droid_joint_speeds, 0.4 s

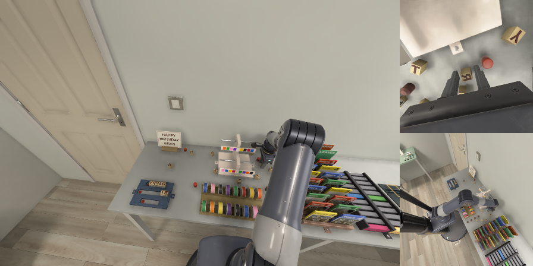R joints 19 58 67 0 55 -106, 579 -181 26, -1 0 -100, 100 -6 -1, 35. Torso joints 495. Base. Camera 26 161 730, 76 8 -65, 10 -100 0

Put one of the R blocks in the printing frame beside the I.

[0.00, 0.00, 0.00, 0.00, 0.00, 0.00, 1.00, 0.000, 0.000, 0.000, 0.000]
